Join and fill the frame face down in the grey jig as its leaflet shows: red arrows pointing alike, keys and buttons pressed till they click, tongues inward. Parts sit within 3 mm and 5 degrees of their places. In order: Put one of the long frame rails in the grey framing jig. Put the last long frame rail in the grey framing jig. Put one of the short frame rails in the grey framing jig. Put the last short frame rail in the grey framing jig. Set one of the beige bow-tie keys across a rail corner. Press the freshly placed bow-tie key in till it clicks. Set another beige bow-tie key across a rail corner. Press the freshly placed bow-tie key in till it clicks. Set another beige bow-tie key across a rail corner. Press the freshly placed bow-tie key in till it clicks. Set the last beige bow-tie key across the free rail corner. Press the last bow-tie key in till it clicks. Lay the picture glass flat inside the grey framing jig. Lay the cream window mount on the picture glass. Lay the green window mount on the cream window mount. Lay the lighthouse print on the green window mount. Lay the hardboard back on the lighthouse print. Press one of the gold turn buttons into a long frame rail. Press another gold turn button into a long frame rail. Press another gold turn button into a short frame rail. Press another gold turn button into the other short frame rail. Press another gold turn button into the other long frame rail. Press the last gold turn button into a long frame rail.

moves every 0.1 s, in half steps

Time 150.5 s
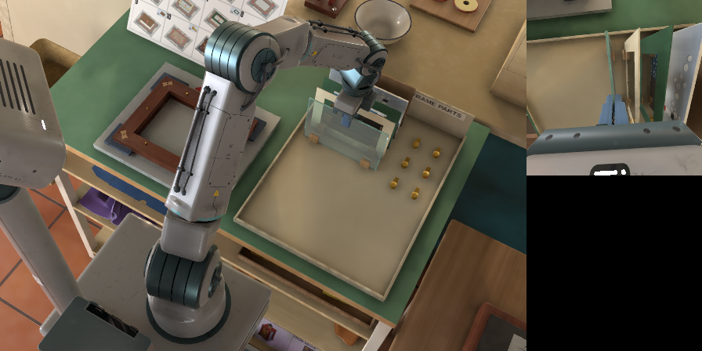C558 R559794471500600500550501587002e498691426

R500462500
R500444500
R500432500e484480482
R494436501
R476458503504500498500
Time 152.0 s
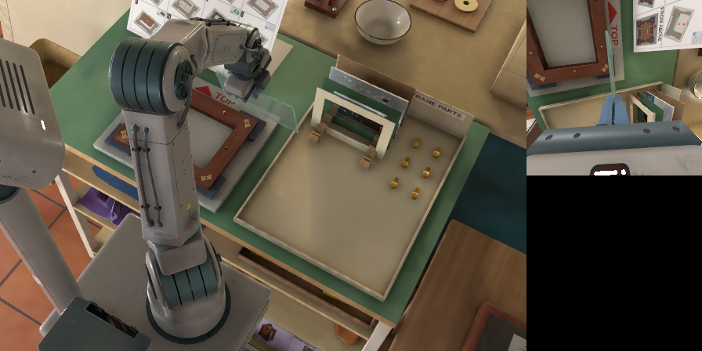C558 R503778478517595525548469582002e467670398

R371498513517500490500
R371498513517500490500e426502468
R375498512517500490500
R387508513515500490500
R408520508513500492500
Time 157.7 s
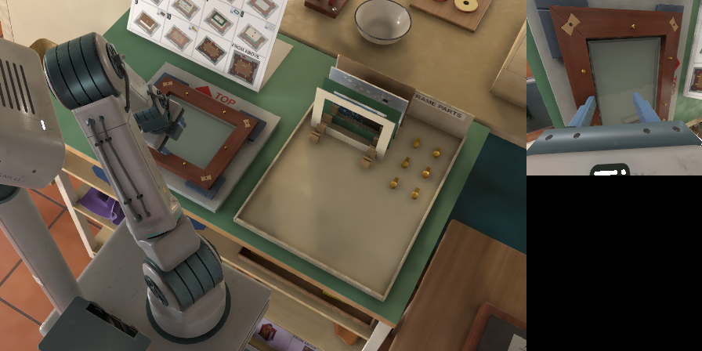C558 R460813470518594529547466581065e440682409

R504464500
R508440499
R522418501498500500500
R545408505496500502500e560456447
R578410509493500505500
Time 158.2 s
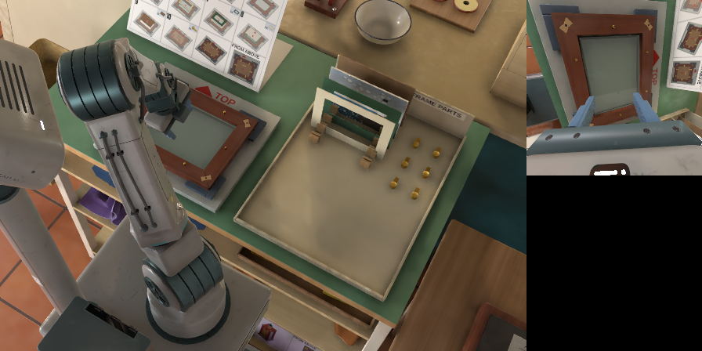C558 R466795471516595528547468582065e449674398

R604418510491500505500
R622440510491500505500
R628464512491500505460
R630486513489500505460
R630496513489500505461
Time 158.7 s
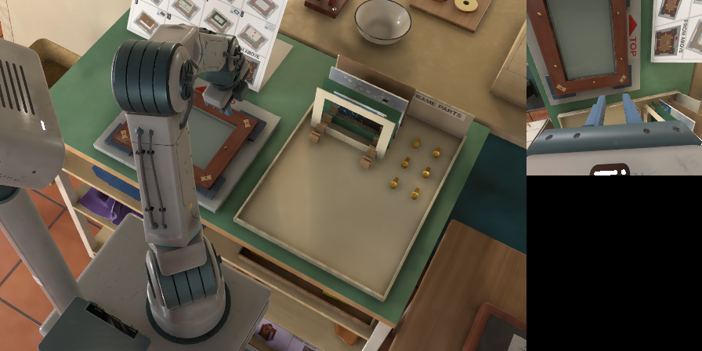C558 R498784473511598519549478585025e468670397

R630502513489500505500e540520552
R630500511491500505500
R630502511491500505500
R630500511489500505500
R630502511489500505500
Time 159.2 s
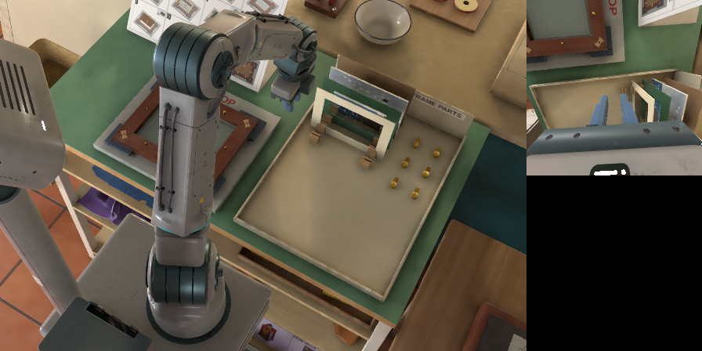C558 R531784476505599509549490586021e481676411

R628500514491500505500
R628500512491500505500e567548555
R620500511491500505500e566552551
R600502509493500505500e559548542
R575502506494500503500e549540527
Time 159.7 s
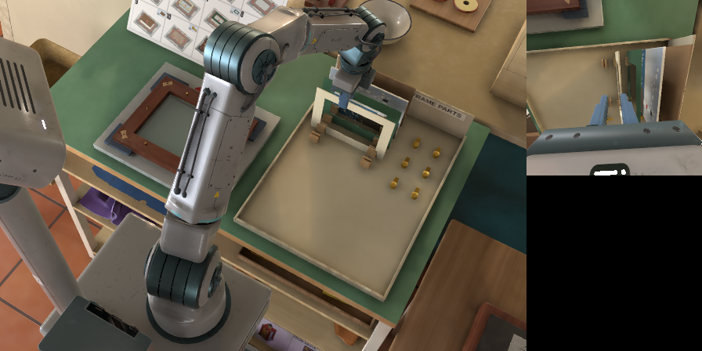C558 R560784478500600501549499587021e498688424

R545500503e530524515
R520500502498500500500
R506498501
hold
hold
hold
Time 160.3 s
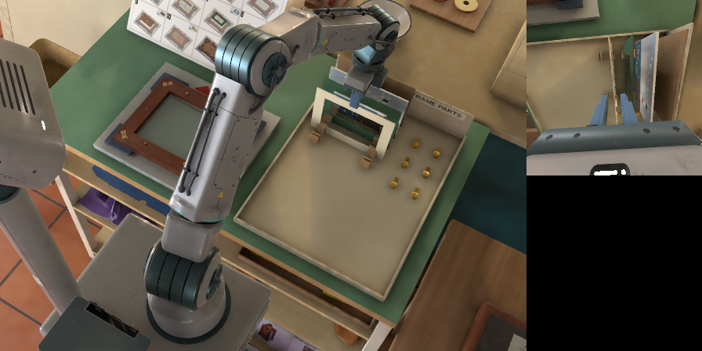C558 R564784478500600500549501587021e502692426

R500506500
R500516500
R500534500
R498546500
R500544500
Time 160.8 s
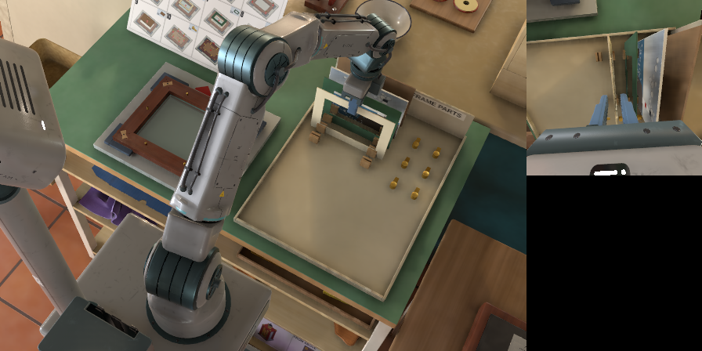C558 R564792479500600499549501587021e503694427

R500530500
R500516500
hold
hold
R502498498500500500479
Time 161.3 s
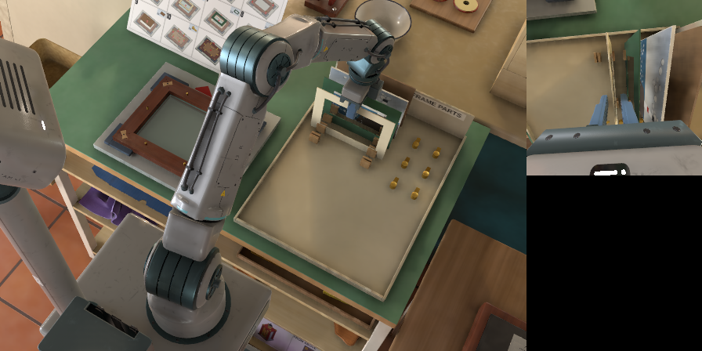C558 R564795479500600500549501587021e504695429

hold
R500500500
hold
hold
hold
R500494500
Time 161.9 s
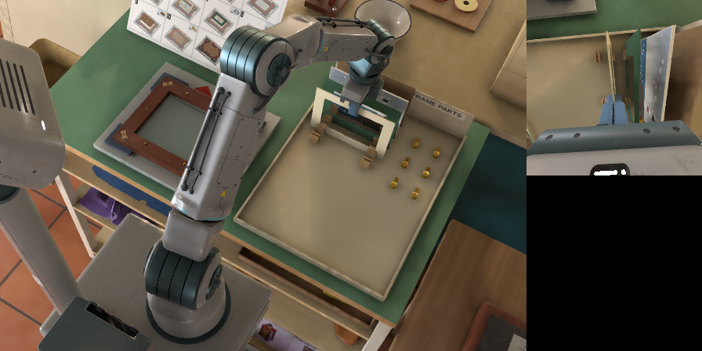C558 R564795479500600500549501587001e504695429

R500484500
R502464500
R500446498
R500436500
R494438501
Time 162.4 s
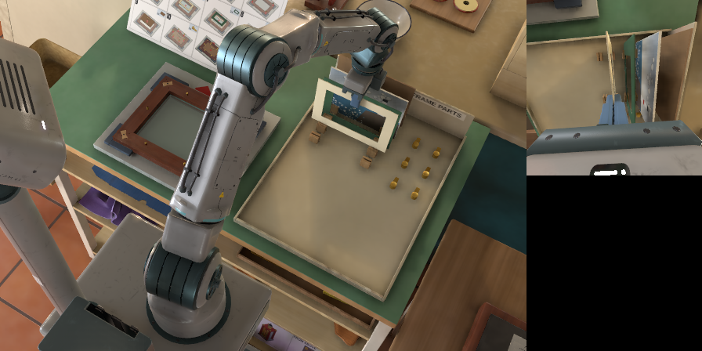C558 R564785479500600500549500587001e503692425

R478456500502500498500e474476485
R456476501506500497500e460470482
R424492503509500495500
R402496503513500490500
R382498503515500490500
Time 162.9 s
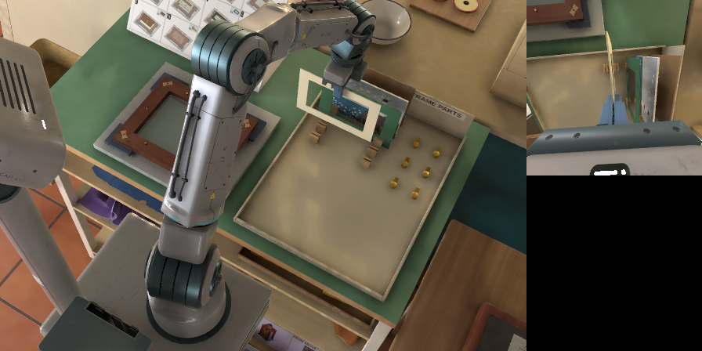C558 R550779479504600506549493587001e492683419

R371498503517500490500
R369498503517500490500
R371498503517500488500
R371498503515502490500
R369498503515500490500e436478451
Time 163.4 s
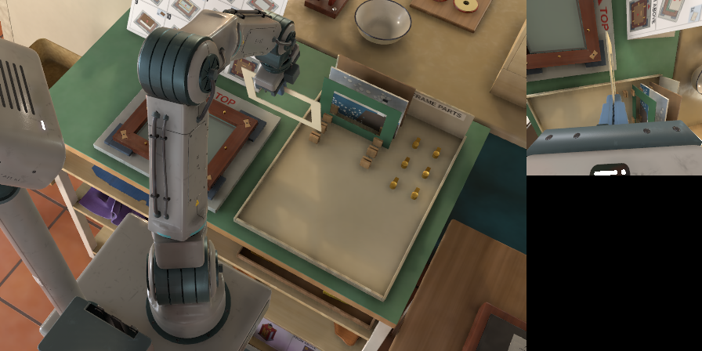C558 R517778480514597520548475584001e475672404

R369498503517500490500
R369498503517500490500
R369498503517500490500
R371500503515500490500
R377504502515500490500
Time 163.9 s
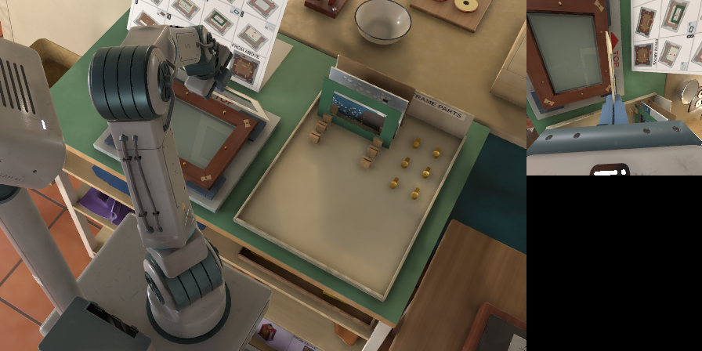C558 R485778481523591534545459579001e459670394

R394510502513500490500e417514481
R422528501509500495500
R448544502508500497500
R476546501
R490534499
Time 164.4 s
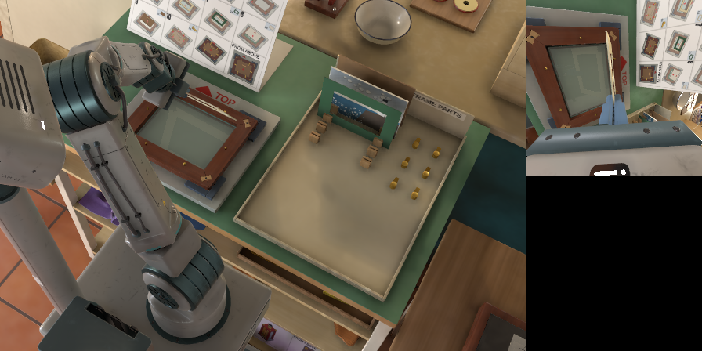C558 R467785482528587541543450575001e442675394

R500518498
hold
hold
hold
R500504500
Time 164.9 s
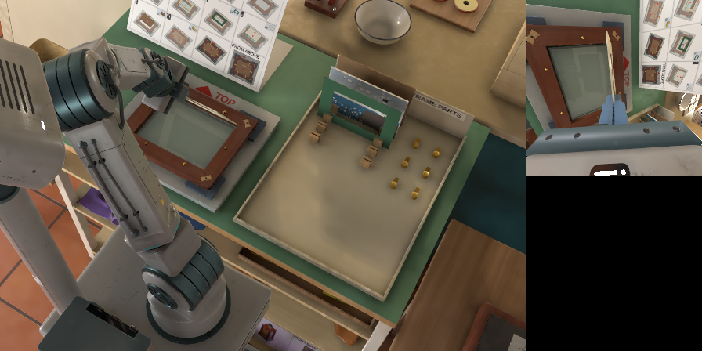C558 R467788482528587542543450575001e441675395

R500512500500502498500
R500518500
R498518502
R498510502
R496504504
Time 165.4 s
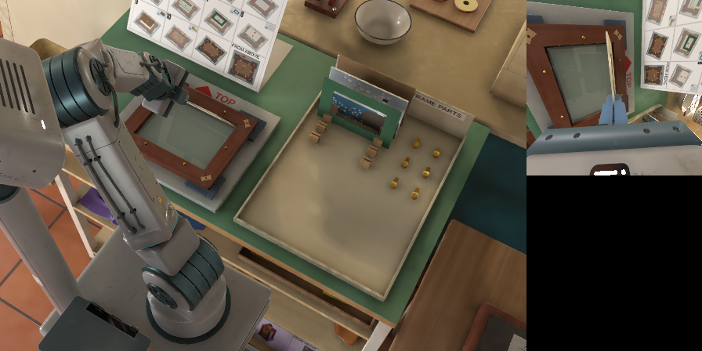C558 R466791482529586541543450575001e438678397

R498504502500498502500
R504508502502498504500
R508510501502498504500
R508510501502498504500
R506508503
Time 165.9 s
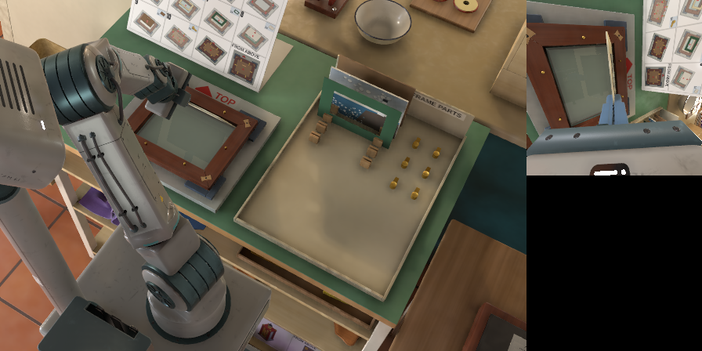C558 R467793483526586543543450575001e440678399

R507504505
R503500506
hold
hold
hold
R500502502500500500540
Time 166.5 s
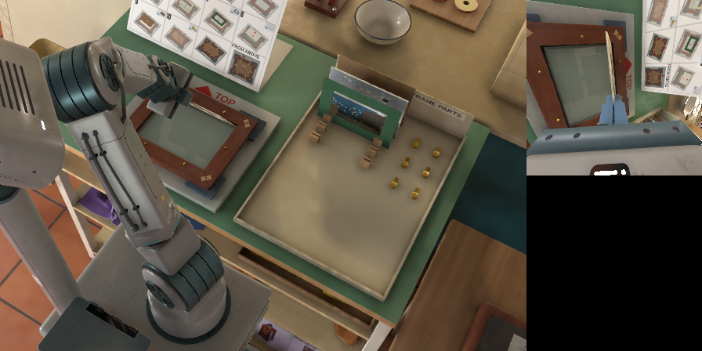C558 R468793484526587543543450575001e441678400

R500502502500500500540
R502502502500500500540
R502500500500500500528
hold
hold
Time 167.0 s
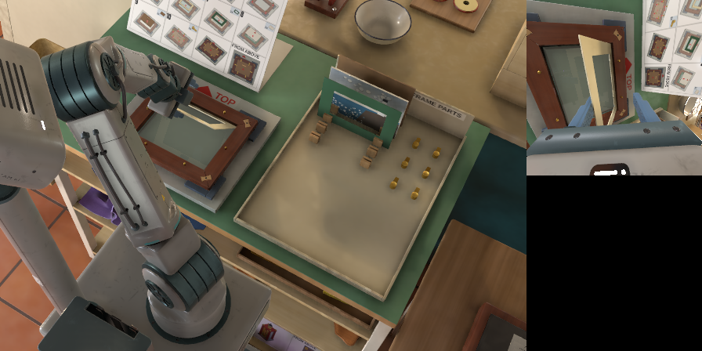C558 R468794484526587543543450575065e441678401

R500500498
R498502496
R495506491498500502500
R490514483496500502500
R487522475494500503500
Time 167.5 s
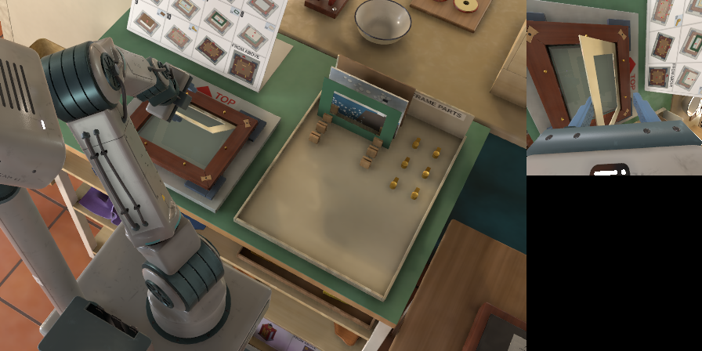C558 R467796481525588541543452576065e441678400

R482530470493500505500
R482538470491500505500
R485542472491500505500
R487544475491500505500
R488546479491500507500
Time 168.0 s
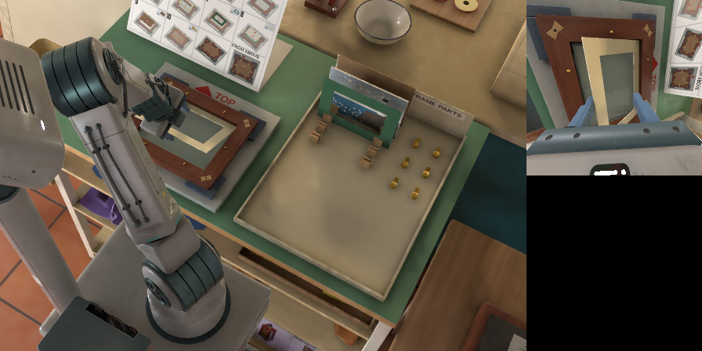C558 R462806474521592534545460580065e441679404

R492544483491500507500
R495540489493500505500
R495528493494500503500
R498516496496500502500
R497508494
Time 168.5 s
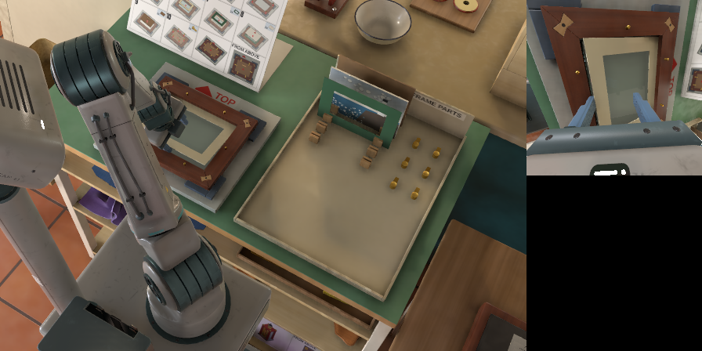C558 R461813472518594530547466581065e443682411

R497502492
R495500491
R495500491
R497500492
hold
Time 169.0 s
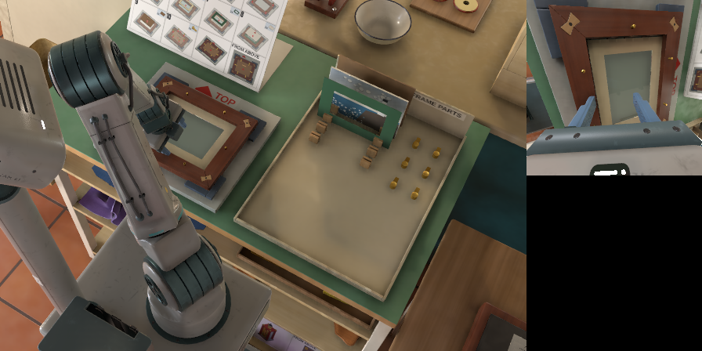C558 R460814470517594530547466581065e442682410

hold
hold
R500494500
R500484500
R502462500
R506440501
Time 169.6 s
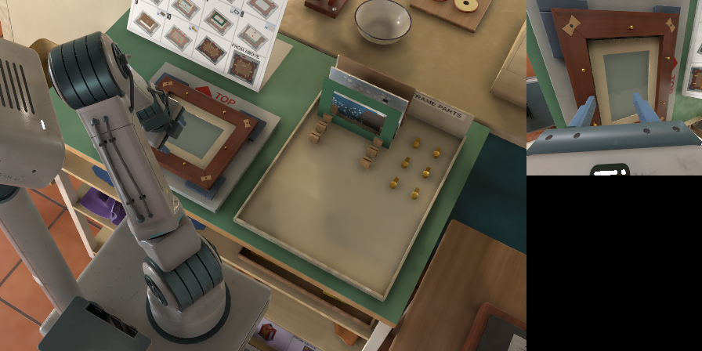C558 R460810470517594529547466581065e443680407

R525420503498500500500
R547408509496500500500
R578408515494500503500
R601418517493500505500e581472471
R619442519491500505500e568486492
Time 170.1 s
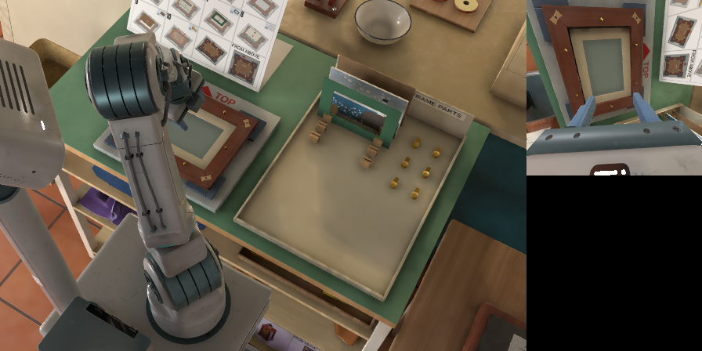C558 R474789472515595526548470583065e461670396

R625466520489500505500e556500514
R629486522489500505500
R631496523489500505460
R631500521491500505460
R629502522491500505471
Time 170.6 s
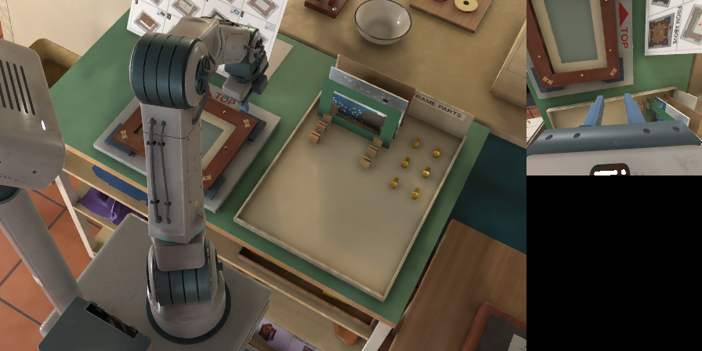C558 R507784477510598517549481585025e475672403

R627502520491500505500
R629500522491500505500
R629500522491500505500
R629500520491500505500e563546557
R627502520491500505500
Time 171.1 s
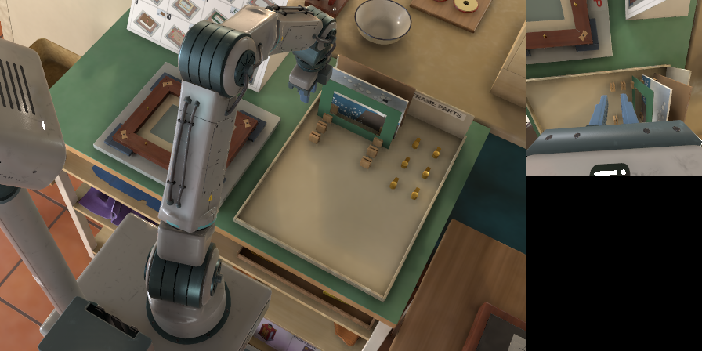C558 R540784482504600508549491586021e491682417

R625502520491500505500
R615502519491500505500
R598500515493500505500
R568500510
R541500505498500500500
